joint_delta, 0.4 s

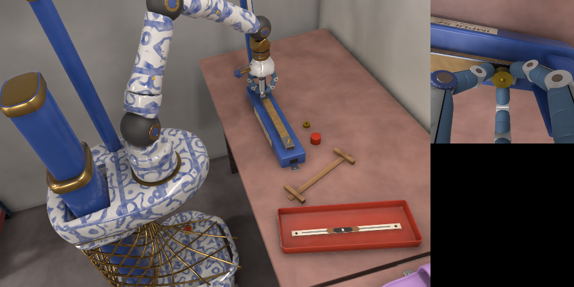R joints -43 33 -28 100 19 52 -59, 498 175 860, 0 0 -100, 42 91 0, 23, tips 0 -19 146, 18 9 146, -16 10 146. Torso joints 460. Camera 130 -788 1662, 11 70 -71, 94 -30 -15

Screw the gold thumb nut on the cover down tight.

R500500500500500500500511t500495500i504503500m495502500
